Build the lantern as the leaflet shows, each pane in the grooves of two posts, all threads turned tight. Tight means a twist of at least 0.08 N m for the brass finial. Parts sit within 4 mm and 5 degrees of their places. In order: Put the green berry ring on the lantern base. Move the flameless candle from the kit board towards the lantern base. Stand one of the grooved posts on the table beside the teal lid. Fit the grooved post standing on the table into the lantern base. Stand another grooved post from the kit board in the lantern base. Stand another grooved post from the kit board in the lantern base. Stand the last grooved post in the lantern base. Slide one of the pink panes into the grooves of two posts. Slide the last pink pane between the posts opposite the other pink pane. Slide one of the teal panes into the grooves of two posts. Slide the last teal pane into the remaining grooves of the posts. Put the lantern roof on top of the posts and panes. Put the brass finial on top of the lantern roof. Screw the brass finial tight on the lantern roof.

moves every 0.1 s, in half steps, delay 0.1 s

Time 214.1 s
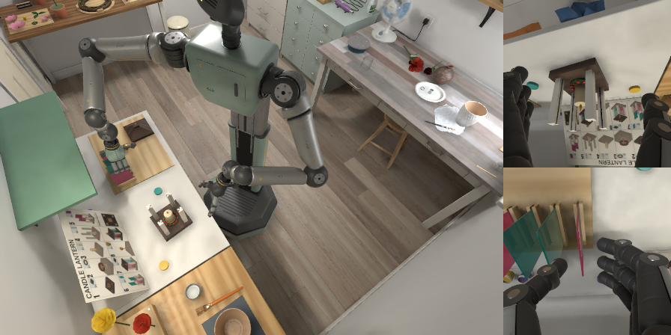C558 R340783427486599490558500419029t500472645i523519647m500519647r477519647e340674498 L453783386451586484525496403126t500576645i523426647m500426647r477426647e566729390

R496506507t500506498i500495499m500496499r500495499
Rt500501500i500499500m500499500r500499500
Rt500503500
Rt500505499i500498499m500498499r500498499
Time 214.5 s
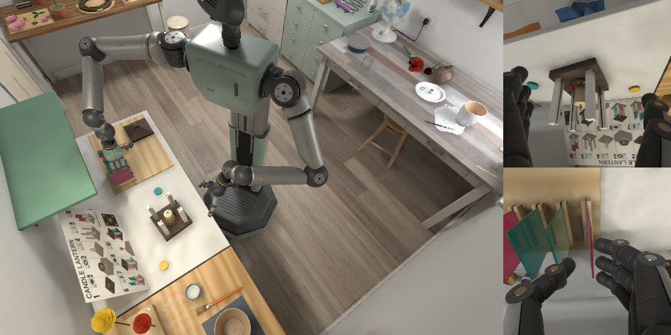C558 R339784428486599490557500418023t500477644i523517646m500517646r477517646e340674498 L453783386451586484525496403126t500576645i523426647m500426647r477426647e566729390

Rt500514495i500493498m500493498r500493498
Rt500501500i500501500m500501500r500501500
R504496500t500502500i500501500m500500501r500500501
R505496499t500496502i500505501m500504501r500505501
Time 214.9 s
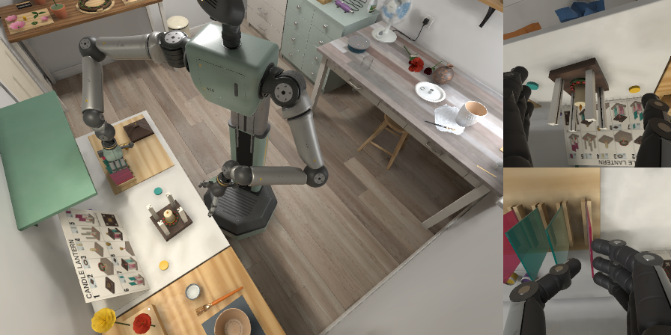C558 R340784428486599490557500418015t500483643i523515646m500515646r477515646e340674498 L453783386451586484525496403126t500576645i523426647m500426647r477426647e566729390

Rt500497502i500503501
Rr500502500
hold
hold
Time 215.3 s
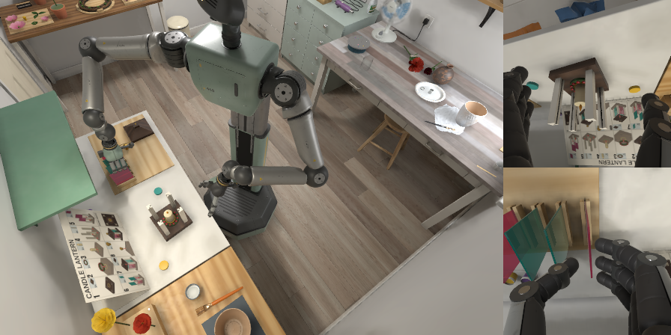C558 R340784428486599490557500418020t500480645i523518647m500517646r477518646e340674498 L453783386451586484525496403126t500576645i523426647m500426647r477426647e566729390

R501510498
R500522493
R499534490
R496540491
R499534495
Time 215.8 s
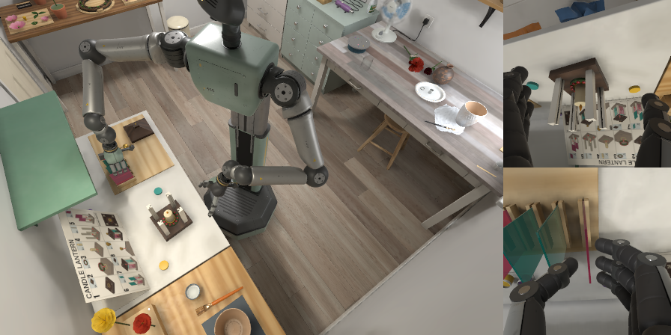C558 R339790426486599490558500418020t500480645i523518647m500518646r477518646e340676493 L453783386451586484525496403126t500576645i523426647m500426647r477426647e566729390

R501520498
hold
R503500502
hold
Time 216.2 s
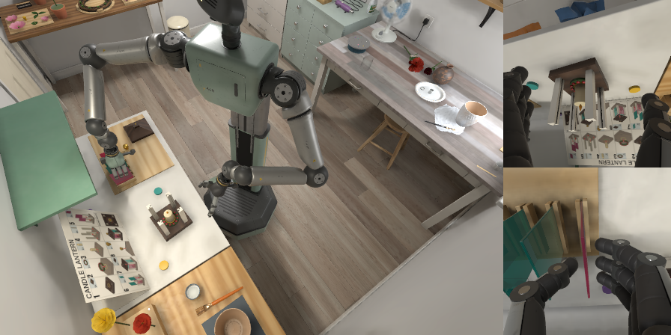C558 R339794426486599490557500418020t500480645i523518647m500518646r477518646e340678492 L453783386451586484525496403126t500576645i523426647m500426647r477426647e566729390

R502498501500502500500
hold
hold
Rt500502500i500498500m500499500r500499500
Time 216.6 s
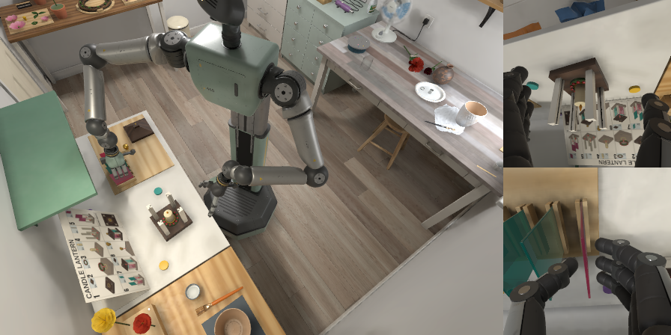C558 R338794426486599490557500418020t500480645i523518647m500518646r477518646e340678492 L453783386451586484525496403126t500576645i523426647m500426647r477426647e566729390

Rt500505500i500495500m500496500r500496500
Rt500505500
Rt500505500i500495500m500496500r500496500
Rt500505500i500495500m500496500r500495500
Rt500505500i500495500m500496500
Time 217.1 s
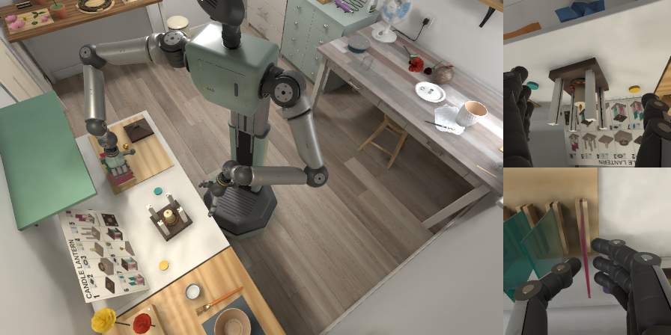C558 R339794426486599490557500418010t500486645i523512647m500513646r477513646e340678492 L453783386451586484525496403126t500576645i523426647m500426647r477426647e566729390

Rt500505500i500495500m500496500r500495500
Rt500505500i500495500m500496500r500495500
Rt500505500i500495500m500496500r500495500
Rt500501500i500498500m500496500r500495500
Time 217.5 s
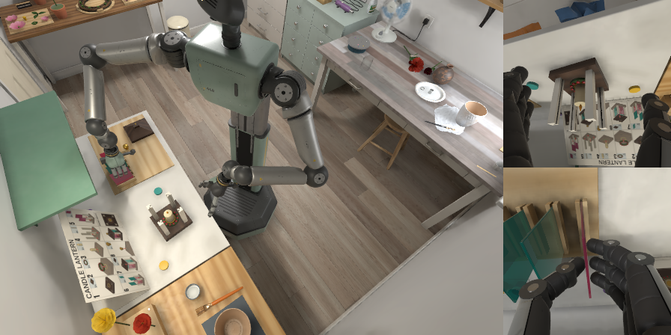C558 R339794426486599490557500418002t500490645i523508647m500509646r477509647e340678492 L453783386451586484525496403126t500576645i523426647m500426647r477426647e566729390

Ri500500499m500496500r500500499
Rt500506498i500497499m500499500r500498499
Rt500512494i500494497m500497498r500496497
Rt500518492i500491497m500494497r500492497
Rt500517491i500490496m500493496r500491496
R503490502t500516492
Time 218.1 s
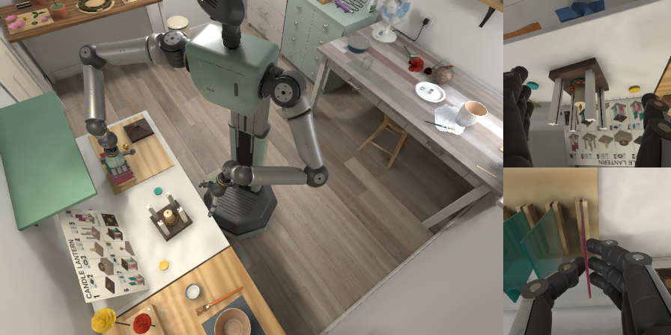C558 R338794426486599490557500418000t500492645i523507647m500507646r477508646e340678492 L453783386451586484525496403126t500576645i523426647m500426647r477426647e566729390

R503480502
R504464500500498500500
R510452499500496500500
R528444496499490502500
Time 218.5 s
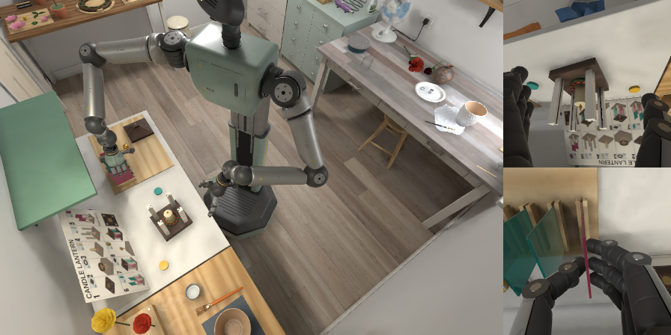C558 R339789426486599490558500418000t500492645i523507647m500507646r477507646e340675495 L453783386451586484525496403126t500576645i523426647m500426647r477426647e566729390

R549446492501480503500
R575446485498466503500
R596446477496452507500e497482482
R610444469495440509500
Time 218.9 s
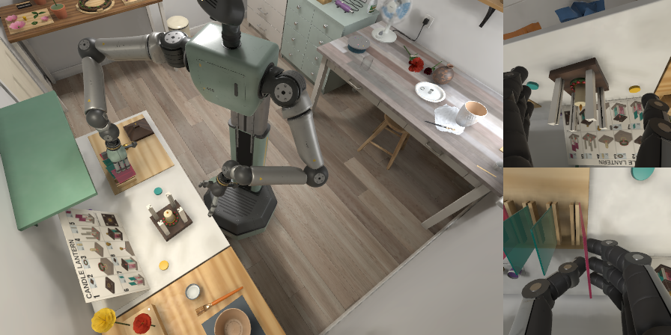C558 R351777423487598486572500431000t500492645i523507647m500507646r477507646e340672494 L453783386451586484525496403126t500576645i523426647m500426647r477426647e566729390

R609442463495436509500
R603440458495432509500
R597440452498428508500
R594438442503424507500e510470410
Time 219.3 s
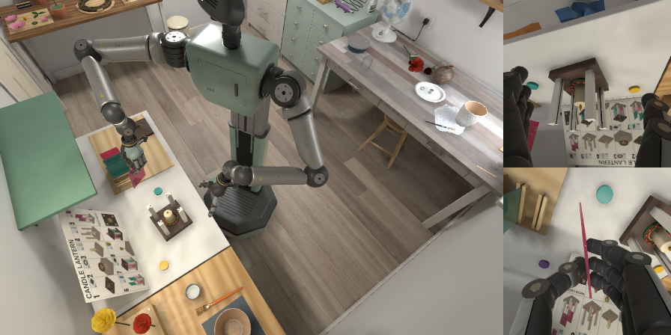C558 R377763412490596475598505481000t500492645i523507647m500507646r477507646e340669483 L453783386451586484525496403126t500576645i523426647m500426647r477426647e566729390

R588438437505426503500e517462407
R586442428508428498500
R588450425513430494500
R590468426516436489500
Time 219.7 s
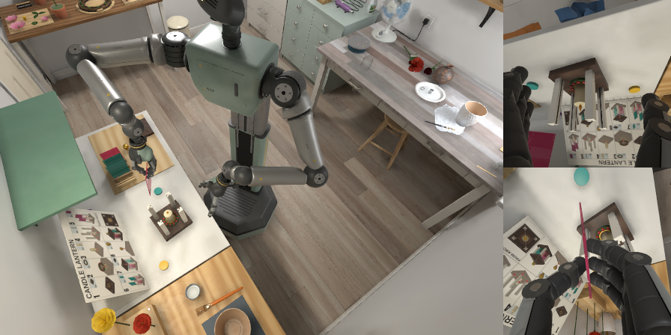C558 R393752398501598478595505530000t500492645i523507647m500507646r477507646e345662461 L453783386451586484525496403126t500576645i523426647m500426647r477426647e566729390

R586488433516446486500
R573504449510460487500e543500421
R560516466505470491500
R537518485503482495500
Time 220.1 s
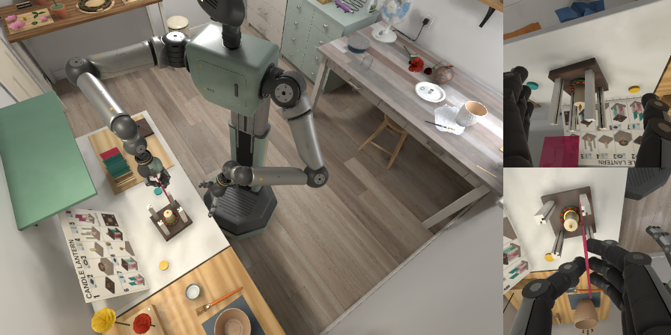C558 R411751385515598491578493562000t500492645i523507647m500507646r477507646e354661444 L454783386451586484525496403126t500576645i523426647m500426647r477426647e566729390

R518514497499492497500
R504506500498498499500
hold
hold
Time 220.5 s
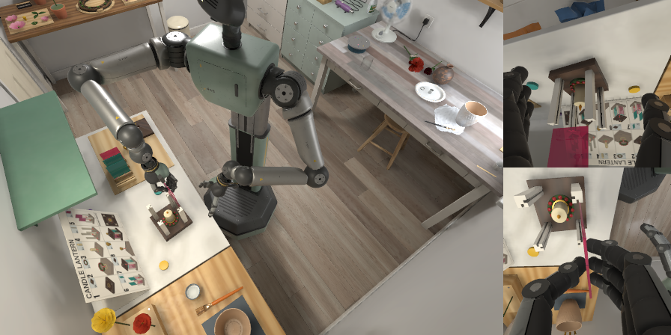C558 R414754383517598493574491567000t500492645i523507647m500507646r477507646e356663441 L454783386451586484525496403126t500576645i523426647m500426647r477426647e566729390

hold
hold
hold
hold
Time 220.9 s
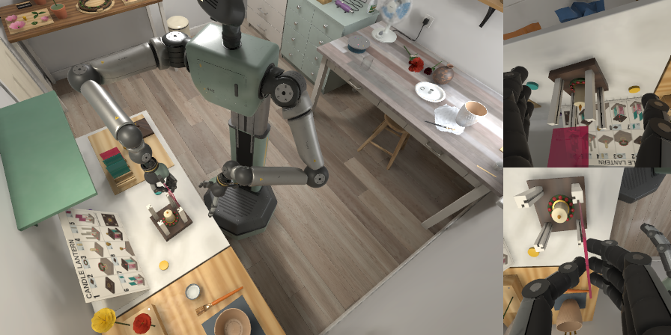C558 R414754383518598493574491567000t500492645i523507647m500507646r477507646e356663442 L454783386451586484525496403126t500576645i523426647m500426647r477426647e566729390

R498500503
hold
hold
hold
R503498502499502502500
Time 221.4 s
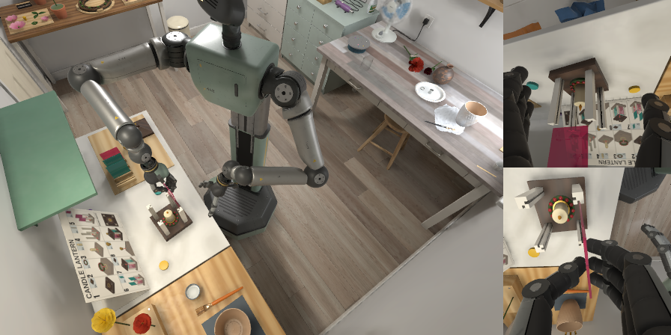C558 R414754383518598493574491567000t500492645i523507647m500507646r477507646e356663442 L454783386451586484525496403126t500576645i523426647m500426647r477426647e566729390

R504500500500504504500
hold
R502504501499502502500
R501508503
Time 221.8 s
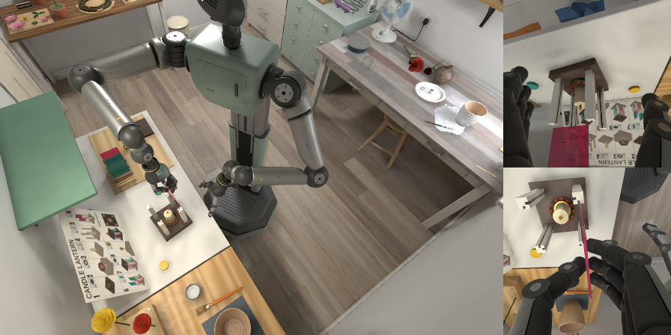C558 R414755383515599492576493565000t500492645i523507647m500507646r477507646e356663441 L454783386451586484525496403126t500576645i523426647m500426647r477426647e566729390

R501510503
R501510503
R501512503
R501512503
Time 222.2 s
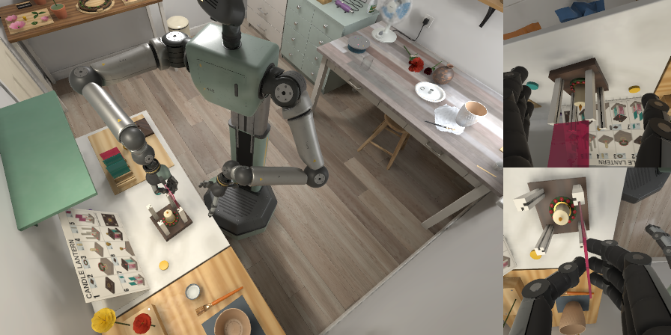C558 R414757383515599492576493565000t500492645i523507647m500507646r477507646e356665440 L453783386451586484525496403126t500576645i523426647m500426647r477426647e566729390

R501510503
R501506503
hold
hold
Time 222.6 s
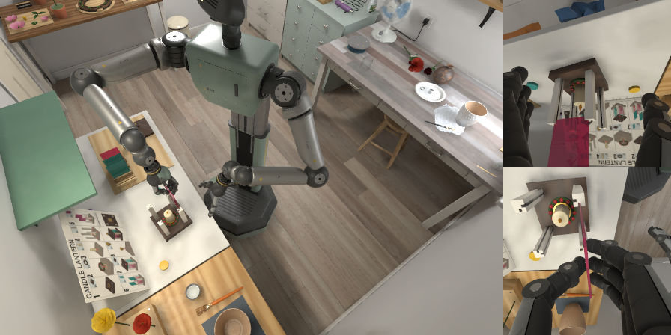C558 R414759383515599492576493565000t500492645i523507647m500507646r477507646e357666440 L454783386451586484525496403126t500576645i523426647m500426647r477426647e566729390

hold
R501516503
R501536503
R502558501
R502574501
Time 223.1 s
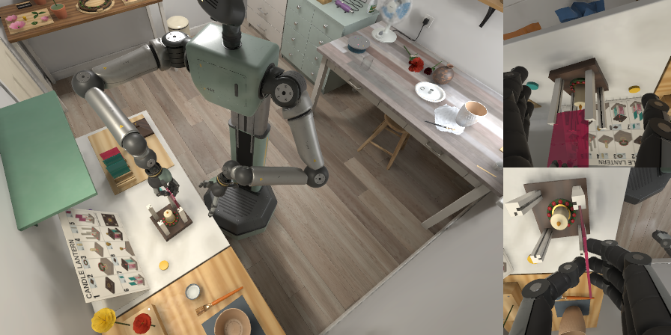C558 R414767383515599492576493565000t500492645i523507647m500507646r477507646e357670440 L454783386451586484525496403126t500576645i523426647m500426647r477426647e566729390

R502584504e512542488
R501582503
R502570501
R501558503
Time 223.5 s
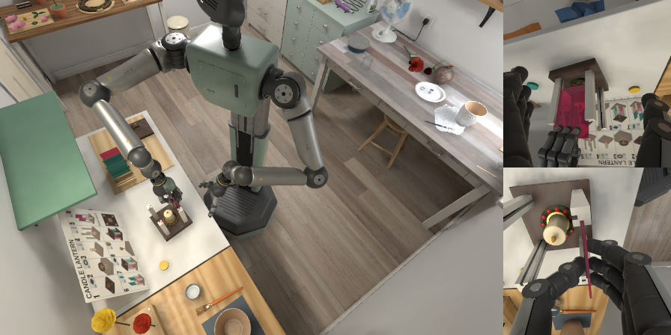C558 R414784383515599493576493565000t500492645i523507647m500507646r477507646e360679437 L454783386451586484525496403126t500576645i523426647m500426647r477426647e565730389

R501536503
R501518503
hold
R501500503
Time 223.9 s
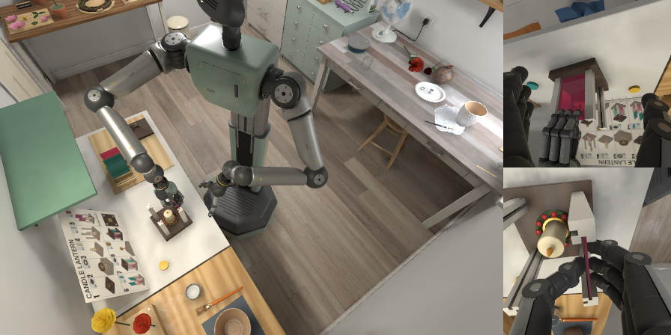C558 R414790383515599492576494565000t500492645i523507647m500507646r477508646e361683437 L454783386451586484525496403126t500576645i523426647m500426647r477426647e565730389

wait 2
Rt500508497i500495498m500496499r500496499
Rt500501500i500499500m500499500r500499500
Rt500499500i500501500m500501500r500501500
hold
Rt500499499i500501499m500501499r500501499
Ri500501500m500501500r500501500
Rt500495500i500506500m500505500r500505500
Rt500490500i500509500m500509500r500509500
Rt500490500i500509500m500509500
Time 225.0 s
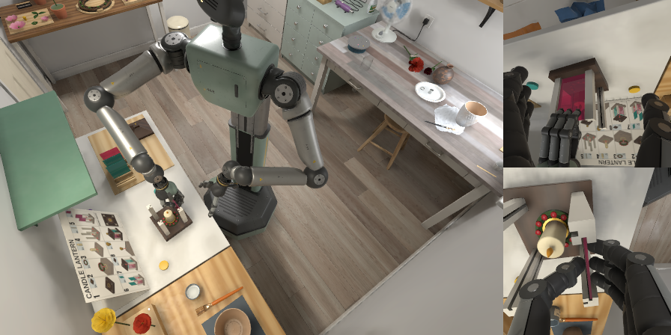C558 R414790383515599492576494565009t500486645i523512647m500513646r477513646e361683437 L454783386451586484525496403126t500576645i523426647m500426647r477426647e565730389

R502498501t500494500m500506501
Rm500502501
Ri500501500
R499494502
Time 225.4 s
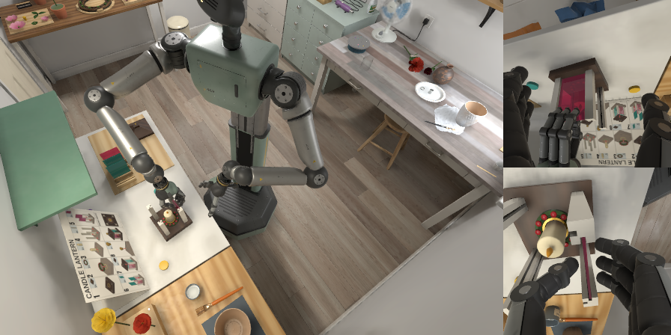C558 R414790383515599492576494565020t500481645i523518647m500518647r477518646e361683437 L454783386451586484525496403126t500576645i523426647m500426647r477426647e565730389

R498486503
R494470506
R486454508
R472444518496500502500
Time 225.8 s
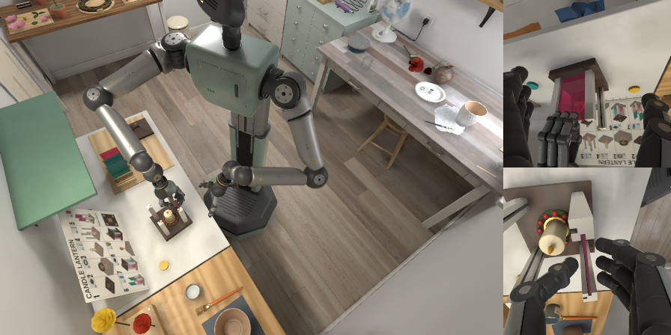C558 R413786384515599492576494565020t500480645i523518647m500518647r477518646e359679439 L454783386451586484525496403126t500576645i523426647m500426647r477426647e565730389

R457438537491496506500
R442444561487490511500e449454572
R434458581482484517500
R432474597481474524500
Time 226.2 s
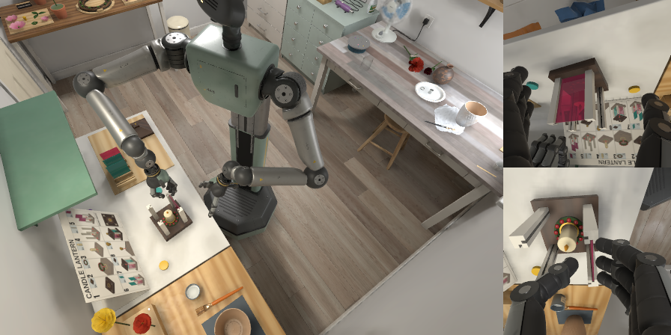C558 R403774393510598485572503569020t500480645i523518647m500518647r477518646e348671454 L454783386451586484525496403126t500576645i523426647m500426647r477426647e566729390

R430488607482466529500
R434498605487462532500
R432506608495456532500
R430510603504454528500e482498613
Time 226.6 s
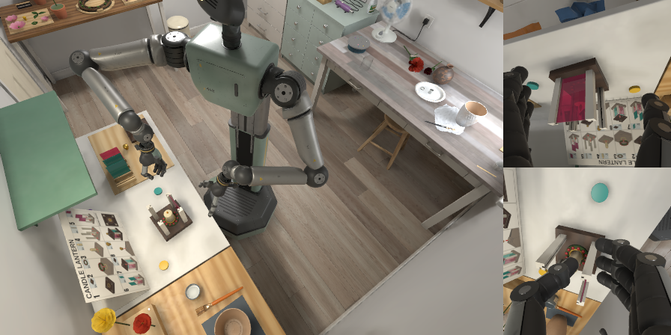C558 R388771415493596475549525584020t500480645i523518647m500518647r477518646e340670480 L453783386451586484525496403126t500576645i523426647m500426647r477426647e566729390

R427514601511452528500
R421516595515450525500
R415518593520448521500
R408516585520448517500
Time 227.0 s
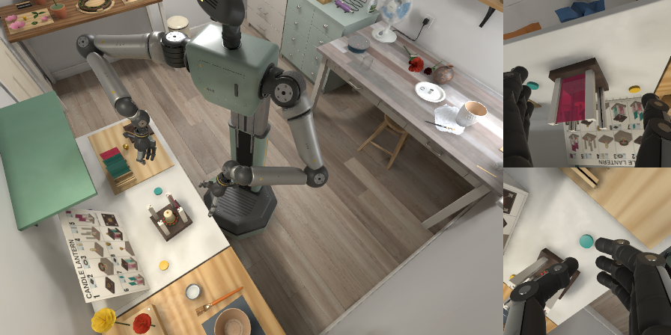C558 R371775437484596479511523597020t500480645i523518647m500518647r477518646e341670507 L453783386451586484525496403126t500576645i523426647m500426647r477426647e566729390

R401518578520446513500
R396516563521450508500
R386514552518452504500
R385512538513456501500
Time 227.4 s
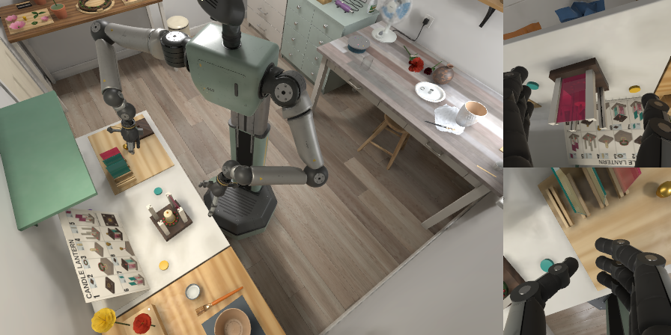C558 R345779454483598488469506595020t500480645i523518647m500518647r477518646e347671526 L453783386451586484525496403126t500576645i523426647m500426647r477426647e566729390

R388512526510460499500
R401512512507468500500
R419512502503476502500
R444512499502484504500
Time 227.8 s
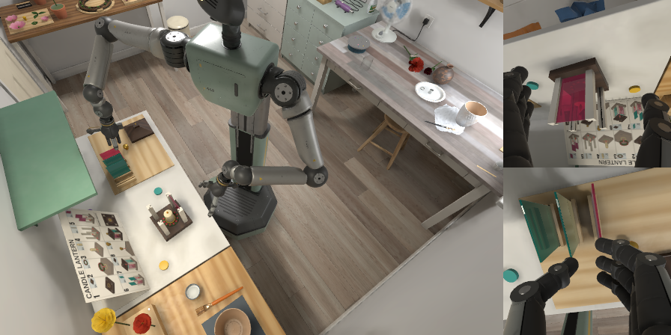C558 R325782458487599490448502586020t500480645i523518647m500518647r477518646e347671526 L453783386451586484525496403126t500576645i523426647m500426647r477426647e566729390

R469508497501490503500
R487504499
hold
hold
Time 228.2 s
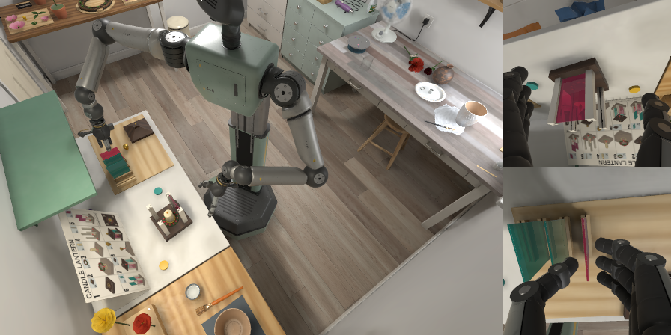C558 R318784458486599490443500582020t500480645i523518647m500518647r477518646e346671524 L453783386451586484525496403126t500576645i523426647m500426647r477426647e566729390

hold
hold
hold
R505498499
hold
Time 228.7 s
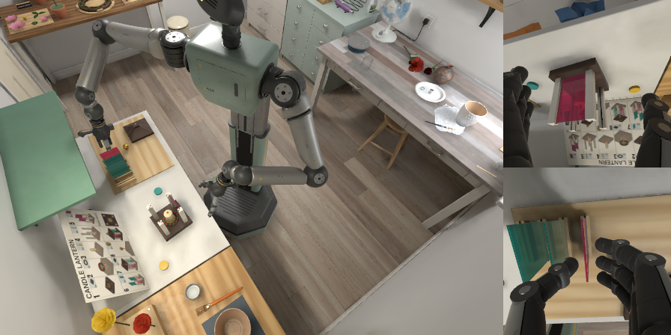C558 R318784458486598490443500582020t500480645i523518647m500518647r477518646e346671524 L453783386451586484525496403126t500576645i523426647m500426647r477426647e566729390

hold
hold
R503508499
R499522497
R498534496
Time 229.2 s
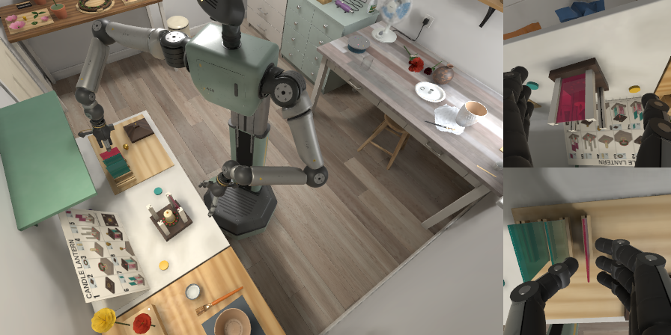C558 R319786457486599490443500582020t500480645i523518647m500518647r477518646e345671522 L453783386451586484525496403126t500576645i523426647m500426647r477426647e566729390

R498538496
R500530496
R503518499
R502506501
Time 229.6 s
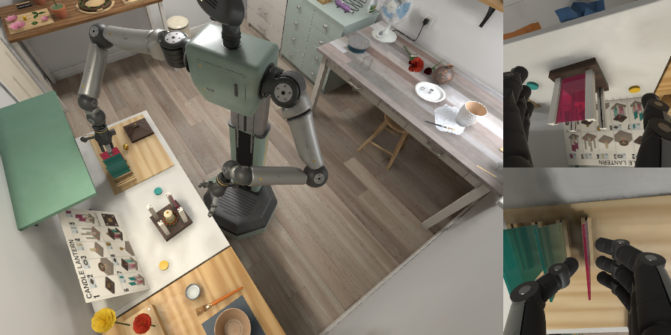C558 R318793456486599490443500582020t500480645i523518647m500518647r477518646e344672518 L453783386451586484525496403126t500576645i523426647m500426647r477426647e566729390

hold
hold
hold
Rt500502500i500497500m500497500r500499501
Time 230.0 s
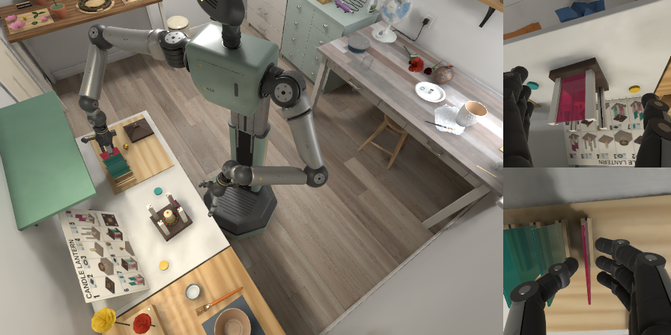C558 R318794456486598490443500582019t500481645i523518647m500517647r477518646e344673517 L453783386451586484525496403126t500576645i523426647m500426647r477426647e566729390

Rt500505500i500494500m500494500r500496501
Rr500495500
Rt500505500i500494500m500494500r500494500
Rt500505500i500494500m500494500r500494500
Rt500505500i500494500m500494500r500494500
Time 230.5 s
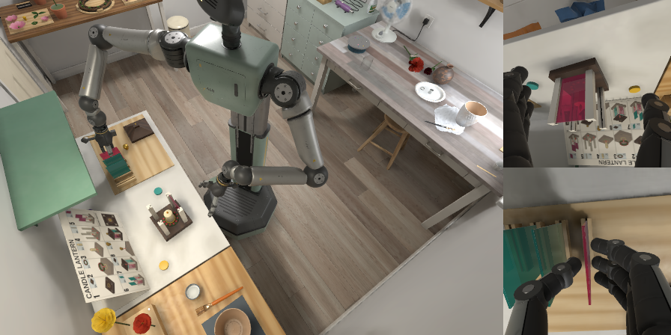C558 R318794456486598490443500582009t500485645i523512647m500512647r477513647e344673517 L453783386451586484525496403126t500576645i523426647m500426647r477426647e566729390

Rt500505500i500494500m500494500r500494500
Rt500505500i500495500m500495500r500494500
R503496499t500501499i500498499m500498499r500499499
R502490501t500507497i500496498m500496498r500497498
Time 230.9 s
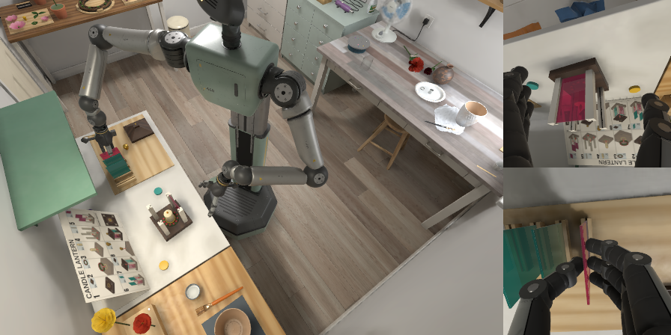C558 R318794456486598490443500582000t500489646i523507648m500507648r477507647e344672517 L453783386451586484525496403126t500576645i523426647m500426647r477426647e566729390

R502480501t500512494i500494497m500493497r500495497
R505466503t500516492i500492496m500491496r500493497
R510456506500502500500
R525454517502504501500i500491496r500493497
